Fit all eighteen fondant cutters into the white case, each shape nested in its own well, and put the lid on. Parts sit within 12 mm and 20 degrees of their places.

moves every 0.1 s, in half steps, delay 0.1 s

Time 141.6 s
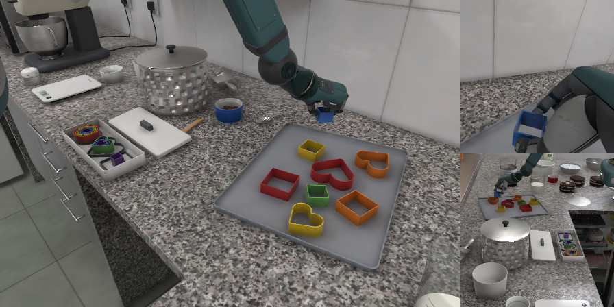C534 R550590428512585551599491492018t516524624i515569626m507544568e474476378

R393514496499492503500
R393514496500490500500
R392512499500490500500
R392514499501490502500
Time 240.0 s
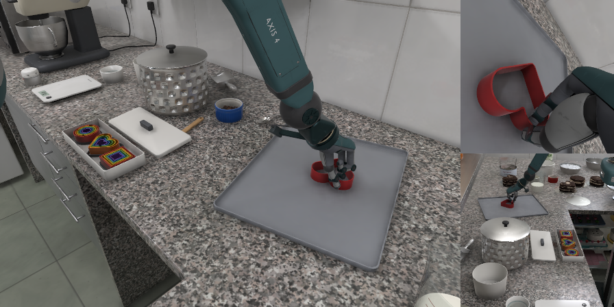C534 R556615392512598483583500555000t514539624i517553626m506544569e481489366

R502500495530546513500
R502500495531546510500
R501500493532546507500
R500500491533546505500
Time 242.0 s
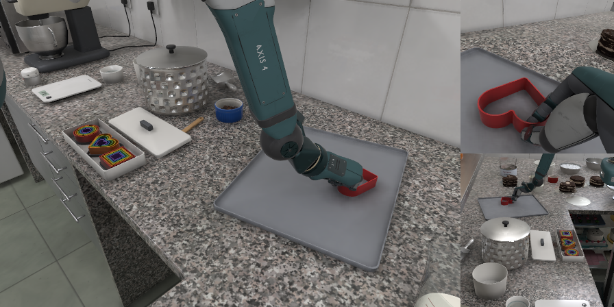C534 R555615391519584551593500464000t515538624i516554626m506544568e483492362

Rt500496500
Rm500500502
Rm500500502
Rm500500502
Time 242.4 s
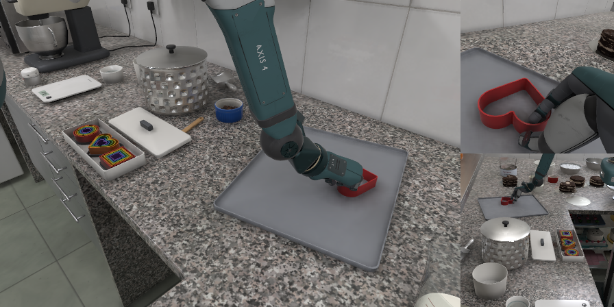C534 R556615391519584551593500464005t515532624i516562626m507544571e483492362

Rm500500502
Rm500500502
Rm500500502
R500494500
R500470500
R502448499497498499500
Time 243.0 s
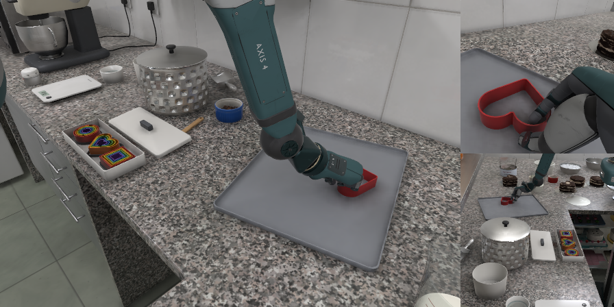C534 R555614391519584551593500464006t515532624i515562626m507544574e483492362

R504448505480482496500
R509464509462464493500t500494500i500506500
R513478514453454493500t500482500i500517500
R516484517452452491500t500471500i499527500
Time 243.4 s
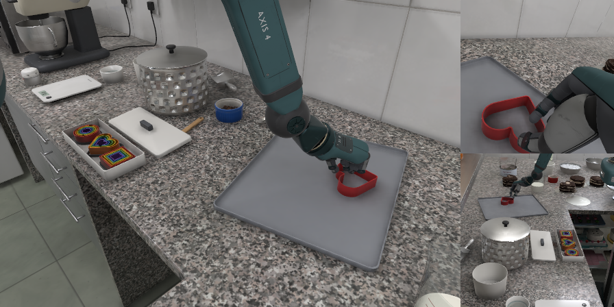C534 R557605391515591538598492482011t515529624i516565626m507544574e482483362

R516490517454450490500t500469500i499531500
R516496515454450490500i500521500
R516502515455450492500i501513499
R516506515455450492500t500494499
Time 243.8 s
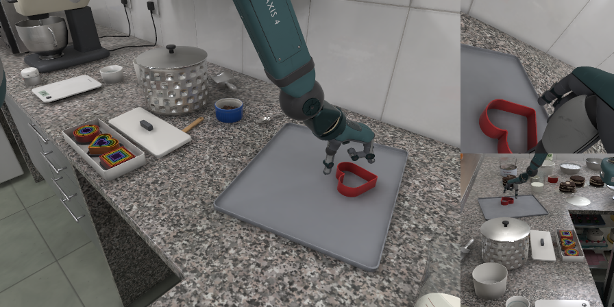C534 R560603393513599509596486522060t515496625i515599626m507544574e481481364

R513510514456450489500
R511512515457450489500
R508518512457450489500
R504522509460452490500t500499500
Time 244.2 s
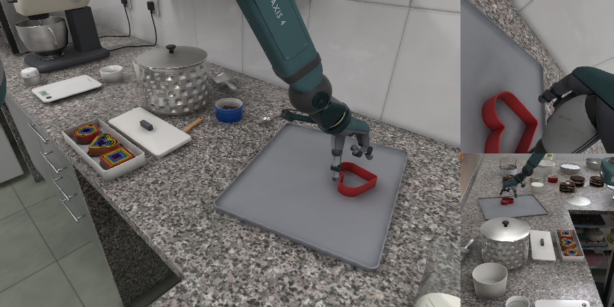C534 R563606395521596483581492559066t515492624i516601625m507544574e481485366

R502516505473470495500
R502506504490488498500
hold
hold
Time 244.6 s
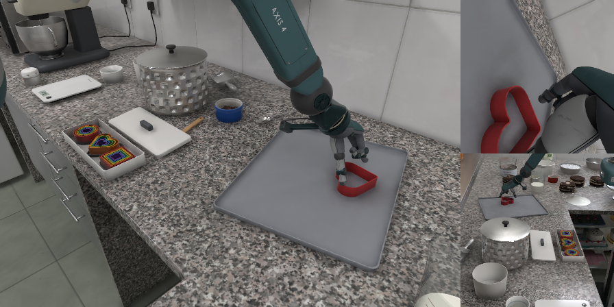C534 R564608396529592473568500573067t515491624i516601625m507544574e481489368

R498510501
R498520501t500502501i499500500
R500526500t500505501i500497501m500500499
R500524500t500501501i500501500m500500501
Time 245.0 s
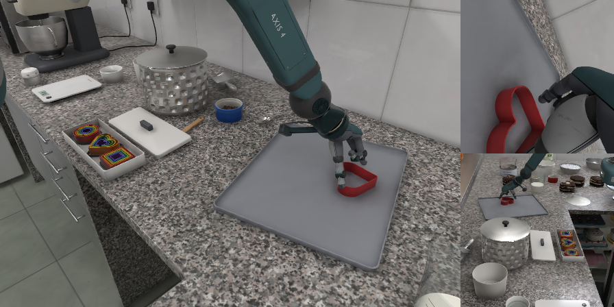C534 R564611396529592473568500573066t515492624i515601625m507544574e481491368

R500516500t500504501i500497501m500500499
Rm500500497
hold
Rm500500497
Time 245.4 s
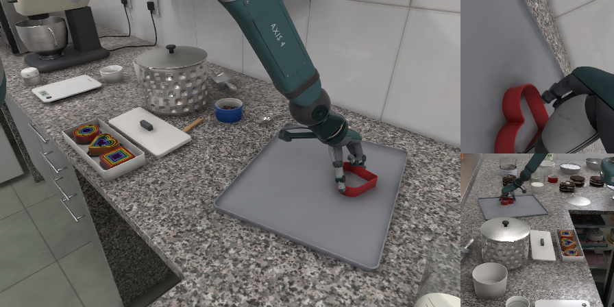C534 R564613396529592473568500573062t515495625i515599626m507544572e481494368

Rm500500498
Rm500500498
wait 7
R502500499511516510500
R505502498520532520500
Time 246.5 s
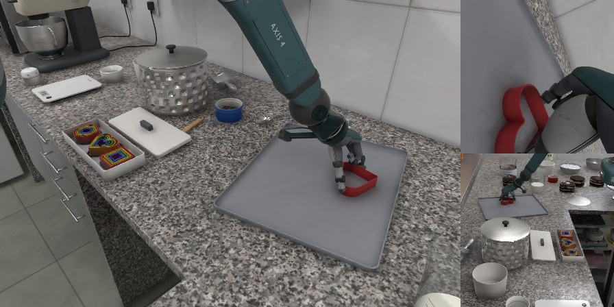C534 R564613396529592473568500573061t515495625i515599626m507544569e481494368

R507500497525540522500
R505500496526540519500
R505498496527542516500
R505498496523536512500
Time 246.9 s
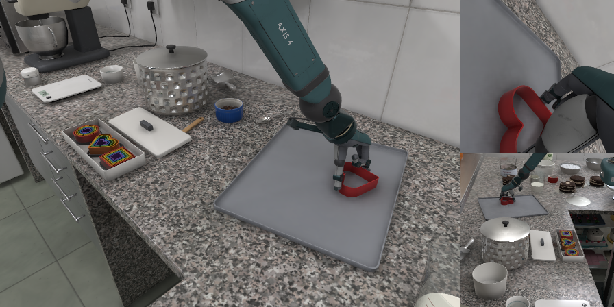C534 R564614396510598485585500553060t515496625i515598626m507544569e481495367

R502500499503506501500
R496496502485476491500
R497484503485476491500t500501499i500500499m500500506
R498484501i500500499
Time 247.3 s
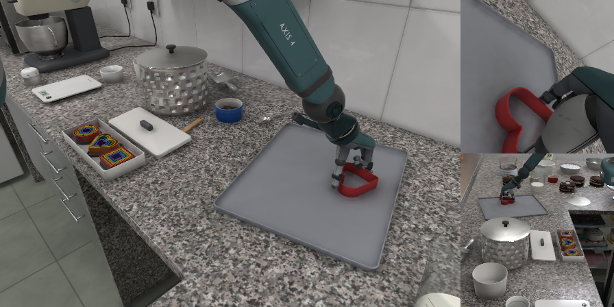C534 R564614396507599488588500547059t515496625i515598626m507544569e481495366

R500494500498498501500t500501499i500500499
Rt500503500i500502499
Rt500505500i500508498
Rt500501500
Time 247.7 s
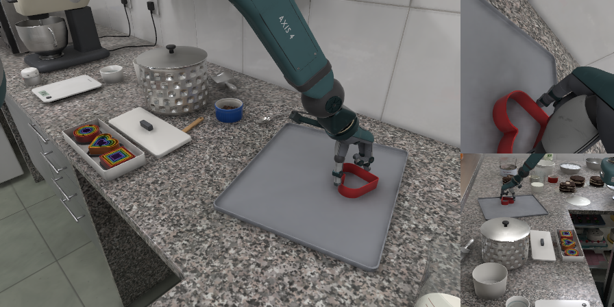C534 R564612396508599486586500551056t515497624i515593627m507544574e481493367

R500486500t500499500
R500470500t500496500i500501500
R500470500493490494500t500496500i500498500
R497488499485476487500t500495500i500501500
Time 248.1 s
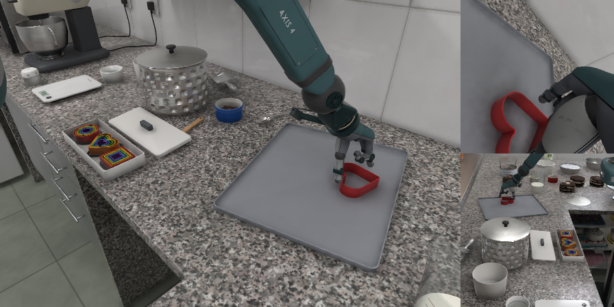C534 R564609396509599486586500551060t515498624i515601625m507544574e481490367

R497502497479468483500t500495499i500503499
R497508497476466482500
R499506498483476486500t500498500
hold
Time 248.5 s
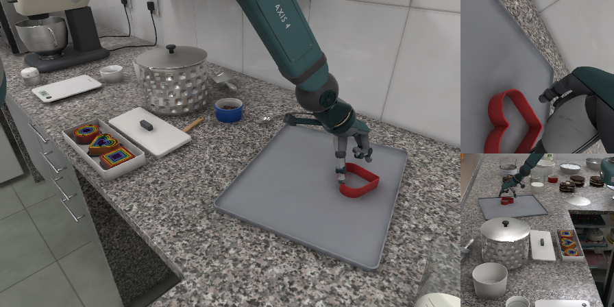C534 R565607395523594476573499568066t515492624i515602625m507544574e481488367

R500500500497498499500
hold
R500500500500500500500
hold
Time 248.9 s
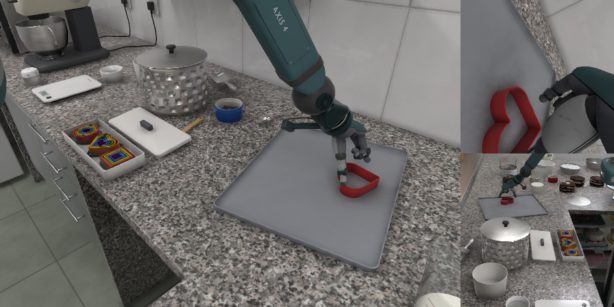C534 R565608395527593474570500572067t515491624i515603625m507544574e481489367

R500510500
R500522500499498498500t500502501i500498501
R500528500
R500526500499498498500
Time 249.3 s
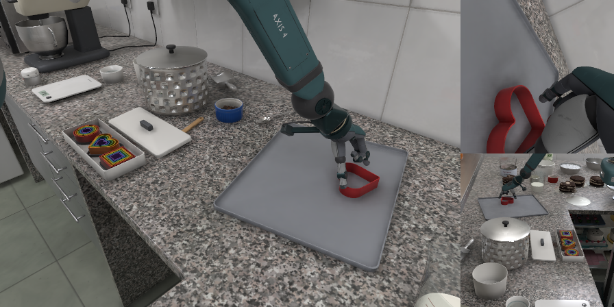C534 R565611395528592473569500572066t515492624i515602625m507544574e481491367

R500518500
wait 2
Ri500499500
Rt500503501i500497501m500500498
Ri500497501m500500497
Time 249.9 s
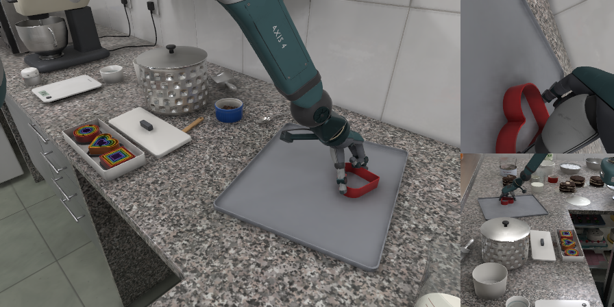C534 R565614395528592473569500572063t515493625i515600626m507544574e481495368

Rt500503501i500497501m500500497
Rm500500497
Rm500500497
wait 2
Rm500500499
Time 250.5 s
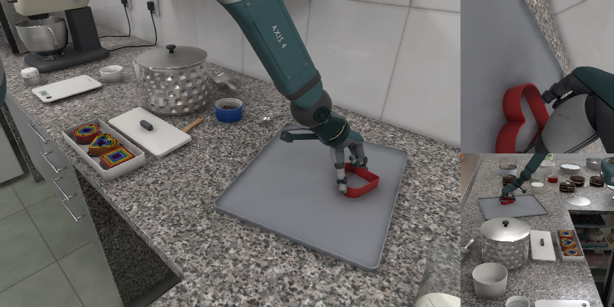C534 R565614395529592473569500572062t515495625i515599626m507544569e481495368

R500500500
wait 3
Rt500501500i500499500
hold
Rt500499500i500502500
Rt500499500i500503499
hold
